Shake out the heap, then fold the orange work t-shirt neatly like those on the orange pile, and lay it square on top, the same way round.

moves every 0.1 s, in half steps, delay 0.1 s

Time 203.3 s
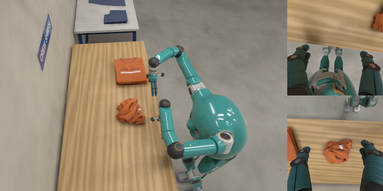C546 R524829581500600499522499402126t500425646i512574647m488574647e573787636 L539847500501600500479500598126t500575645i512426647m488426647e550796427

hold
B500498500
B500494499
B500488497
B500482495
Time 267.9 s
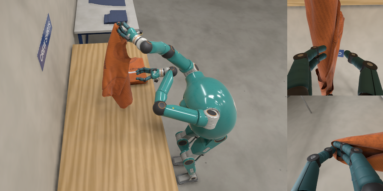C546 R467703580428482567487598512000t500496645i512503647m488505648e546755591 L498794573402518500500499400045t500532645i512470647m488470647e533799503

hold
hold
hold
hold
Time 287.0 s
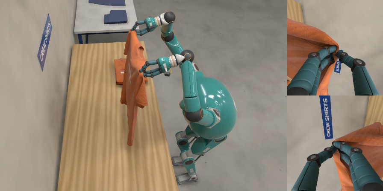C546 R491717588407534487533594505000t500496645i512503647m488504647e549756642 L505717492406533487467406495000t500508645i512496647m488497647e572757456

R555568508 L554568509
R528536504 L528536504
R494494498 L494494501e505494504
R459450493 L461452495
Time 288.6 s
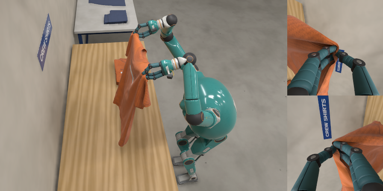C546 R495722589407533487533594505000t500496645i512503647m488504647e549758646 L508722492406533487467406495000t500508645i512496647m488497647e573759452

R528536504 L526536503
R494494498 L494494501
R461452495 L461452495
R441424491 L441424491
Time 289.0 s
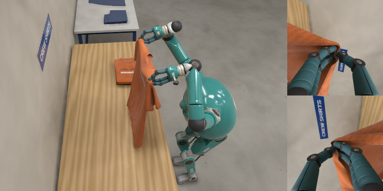C546 R502730590407534487534594505000t500496645i512503647m488504647e550761652 L515730493407533487467406495000t500508645i512496647m488497647e575763447

R433416491 L435414489
R433414491 L435414489
R438418492 L437418489
R460448496 L459446493
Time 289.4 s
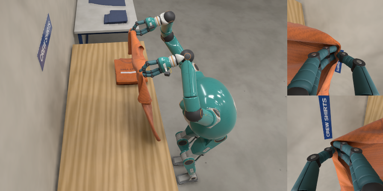C546 R488713587407535487535594505000t500496645i512503647m488504647e549754637 L501713491407535488466406495000t500508645i512496647m488497647e571755460

R487484500 L487484497
R519530505 L519530502
R545568508 L545568505
R557586509 L556588506
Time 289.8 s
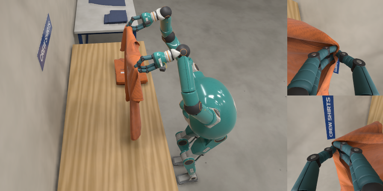C546 R486711587407534487534594505000t500496645i512503647m488504647e548754638 L499711491407534487467406495000t500508645i512496647m488497647e571755460

R559588509 L559590509
R552578508 L552578508e521532445
R530544504 L530544504
hold
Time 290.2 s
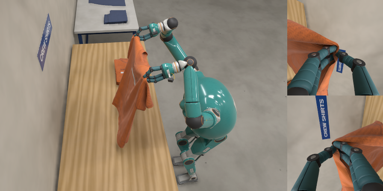C546 R497728589407533488533594505000t500496645i512503647m488504647e548761650 L510728492406533487468406495000t500508645i512496647m488497647e574762448

R498502499 L500502500
hold
hold
hold
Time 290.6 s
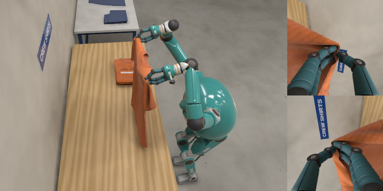C546 R497729589407534487534594505000t500496645i512503647m488504647e548761650 L511729492407534487467406495000t500508645i512496647m488497647e574762448

hold
hold
hold
hold
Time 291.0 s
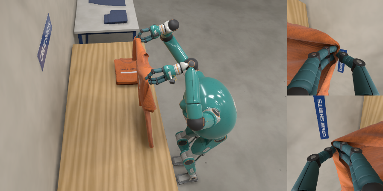C546 R497729589407534487534594505000t500496645i512503647m488504647e548761650 L511729492407534487466406495000t500508645i512496647m488497647e574762448

hold
hold
hold
hold
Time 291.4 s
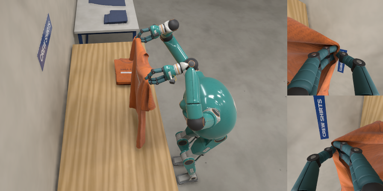C546 R497729589407534487534594505000t500496645i512503647m488504647e548761650 L511729492407534487467406495000t500508645i512496647m488497647e574762448

hold
hold
hold
hold
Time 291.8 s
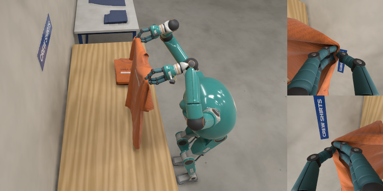C546 R497729589407534487534594505000t500496645i512503647m488504647e548761650 L511729492407534487467406495000t500508645i512496647m488497647e574762448

hold
hold
hold
hold
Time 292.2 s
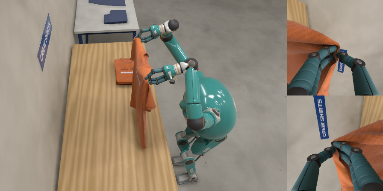C546 R497729589407534487534594505000t500496645i512503647m488504647e548761650 L511729492407534487467406495000t500508645i512496647m488497647e574762448

hold
hold
hold
hold
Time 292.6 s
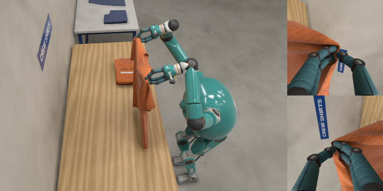C546 R497729589407534487534594505000t500496645i512503647m488504647e548761650 L511729492407534487467406495000t500508645i512496647m488497647e574762448

hold
hold
hold
hold
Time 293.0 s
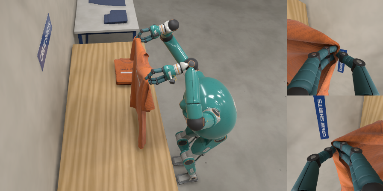C546 R497729589407534487534594505000t500496645i512503647m488504647e548761650 L511729492407534487467406495000t500508645i512496647m488497647e574762448

hold
hold
hold
hold
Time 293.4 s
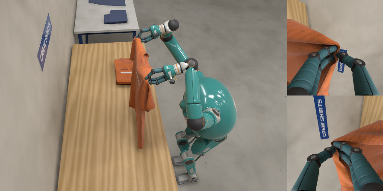C546 R497729589407534487534594505000t500496645i512503647m488504647e548761650 L511729492407534487467406495000t500508645i512496647m488497647e574762448

hold
hold
hold
hold
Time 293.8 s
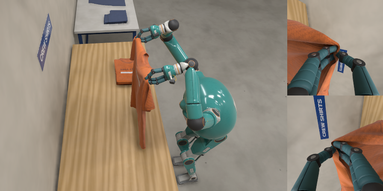C546 R497729589407534487534594505000t500496645i512503647m488504647e548761650 L511729492407534487467406495000t500508645i512496647m488497647e574762448

hold
hold
hold
hold
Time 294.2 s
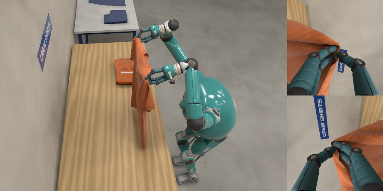C546 R497729589407534487534594505000t500496645i512503647m488504647e548761650 L511729492407534487467406495000t500508645i512496647m488497647e574762448

hold
hold
hold
hold
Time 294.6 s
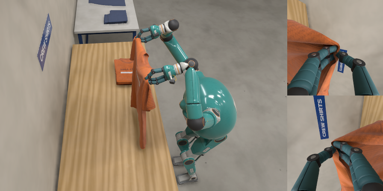C546 R497729589407534487534594505000t500496645i512503647m488504647e548761650 L511729492407534487467406495000t500508645i512496647m488497647e574762448

hold
hold
B500500501
B499498502
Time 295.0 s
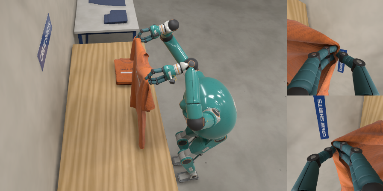C546 R497729589407534487534594505000t500496645i512503647m488504647e548761650 L511729492407534487467406495000t500508645i512496647m488497647e574762448

B497495505
B496492507
L502498504 B495489509
B494487511
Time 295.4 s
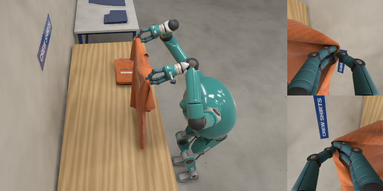C546 R498729589407534486534594506000t500496645i512503647m488504647e547761650 L512729493407534486467406495000t500508645i512496647m488497647e576762450

B493485514
B492482516
B491480518
B490478520
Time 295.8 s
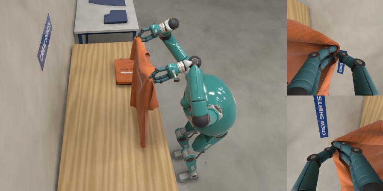C546 R498729591408534483534594507000t500496645i512503647m488504647e546761654 L517729495408534483467406493000t500508645i512496647m488497647e583762455

Li500525486 B490476521
B489473523
B488472525
B487470527
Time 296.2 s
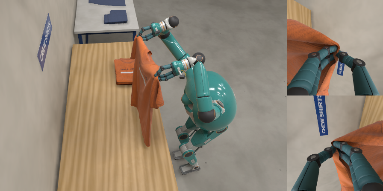C546 R499729594409534477533594509000t500496645i512503647m488504647e543761660 L524729499409534477467406491000t500508645i512496647m488497647e592762463

R502498501 B486468528
B485466530
B485465531
B484464532
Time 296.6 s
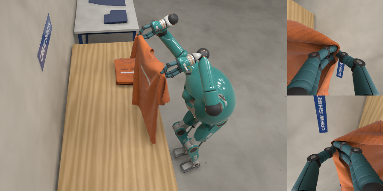C546 R501729598411534469532594512000t500496645i512503647m488504647e538761667 L533729506411534469468406488000t500508645i512496647m488497647e604762475

B484463533
B484462534
B483461535
Lt500471482 B483460535
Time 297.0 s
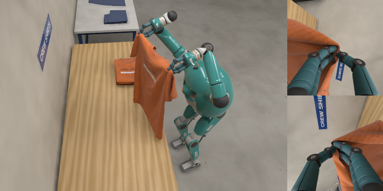C546 R502729602415534460531594515000t500496645i512503647m488504647e532761675 L543729514415534461470406485000t500507645i512496647m488497647e616762491

B483459536
B482459536
B482459536
B483459536
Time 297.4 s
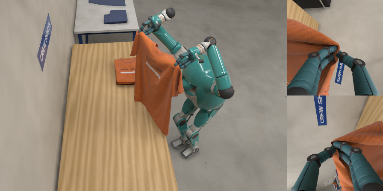C546 R502729608420534452529594518000t500496645i512503647m488504647e524761683 L552729524419534452471406482000t500507645i512496647m488497647e628762509

B483459536
B482459536
B482460536
B483460536
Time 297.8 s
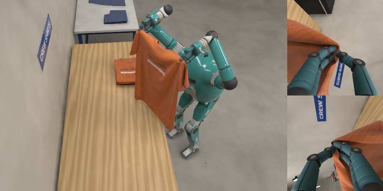C546 R502729613426534442527594522000t500496645i512503647m488504647e514761692 L562729537426534442474406479000t500507645i512496647m488497647e640762533

B484461535
B484462534
B484463533
B484464532
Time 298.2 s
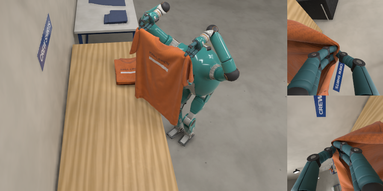C546 R501729618432534435525594524000t500496645i512503647m488504647e507761696 L568729547431534436476406477000t500507645i512496647m488497647e646762548

B485465530
B486467529
B486468528
B487470527
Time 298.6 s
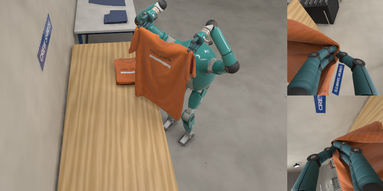C546 R500729622438534429522594526000t500496645i512503647m488504647e499761701 L574728558438534429478406474000t500507645i512496647m488497647e650762566

B488472525
B488474523
B489476521
B490478520
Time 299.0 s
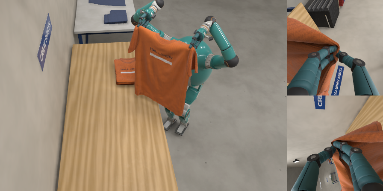C546 R499729626444534425520594528000t500496645i512503647m488504647e492761704 L577729567443534425480406473000t500507645i512496647m488497647e653762581

B491480518
B492483515
B494485513
B495488511
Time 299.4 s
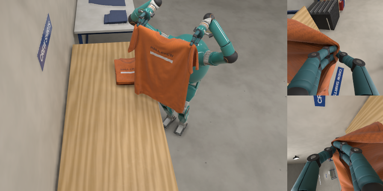C546 R498729628448534422519594529000t500496645i512503647m488504647e486761706 L579729574447534422481406472000t500507645i512496647m488497647e654762592

B495490509
B496492507
B498495505
B499498503
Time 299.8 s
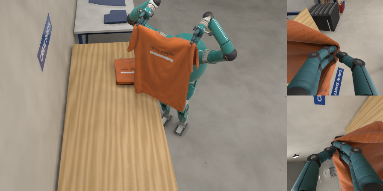C546 R497729629450534420518594529000t500496645i512503647m488504647e483761707 L580728578450534420482406471000t500507645i512496647m488497647e655762598

hold
hold
hold
hold
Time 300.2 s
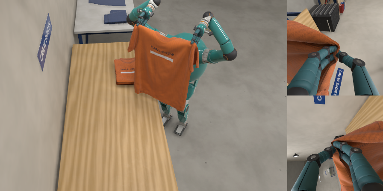C546 R498729629450534420518594529000t500496645i512503647m488504647e483761707 L581729578450534420482406471000t500507645i512496647m488497647e655762599

hold
hold
hold
hold
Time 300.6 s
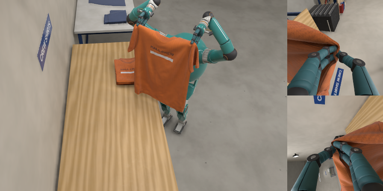C546 R498729629450534420518594529000t500496645i512503647m488504647e483761707 L581729578450534420482406471000t500507645i512496647m488497647e655762599

hold
hold
hold
hold
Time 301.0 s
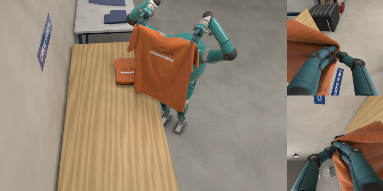C546 R498729629450534420518594529000t500496645i512503647m488504647e483761707 L581729578450534420482406471000t500507645i512496647m488497647e655762599

hold
hold
hold
hold
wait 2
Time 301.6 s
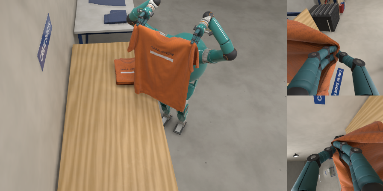C546 R498729629450534420518594529000t500496645i512503647m488504647e483761707 L581729578450534420482406471000t500507645i512496647m488497647e655762599

hold
hold
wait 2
R487500500500498500500 L493502509
R473502499 L484502520499500502500
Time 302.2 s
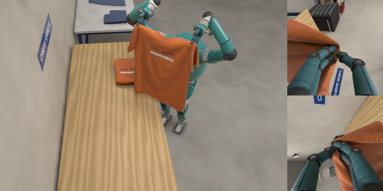C546 R498729629450534420518594529000t500496645i512503647m488504647e483761707 L581729578450534420482406471000t500507645i512496647m488497647e655762599

R460504499497496500500 L476502527
R457504499496496502500 L474502530497500500500
R454504500496494502500 L473504534497498500500
R451504497497494500500 L473504537
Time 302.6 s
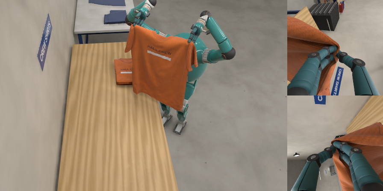C546 R490729629452533419517594528000t500496645i512503647m488504647e480765710 L576729583450533420483405472000t500507645i512496647m488497647e652761599

R447506496497494500500 L468504541499500502500
R445506495499494502500 L465506541496500502500
R444506494498494503500 L462506544
R441506494496494502500 L462504549498498503500
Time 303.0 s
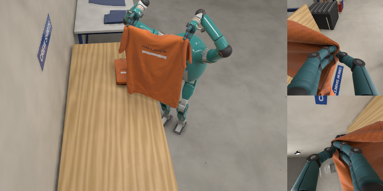C546 R479730628456531416515595528000t500496645i512503647m488504647e476770714 L570730591450531419484405474000t500507645i512496647m488497647e645757601

R441506494496494502500 L459506549
R439506493497494500500 L457506551497500500500
R441506491497494500500 L456506552496500502500
R443506491496492502500 L456504552
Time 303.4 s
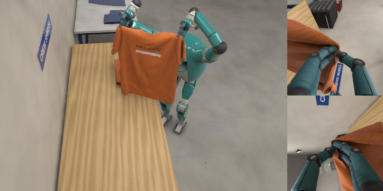C546 R467731626459529413513596526000t500496645i512503647m488504647e472775717 L561731602451529418485404475000t500507645i512496647m488497647e636754606

R442506492496492502500 L453504552496500502500
R444506494496494502500 L452506551
R446506491496494502500 L452506551496498502500
R449506490496494502500 L453506550
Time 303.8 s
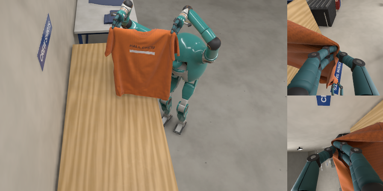C546 R454733625463526411510597524000t500496645i512503647m488504647e470779719 L551733613451526417487403478000t500507645i512496647m488497647e626750612

R452506493496494502500 L454506548
R454504494497494500500 L457504545498500503500
R458504495497494500500 L458504543496500502500
R462506493499494502500 L459504539
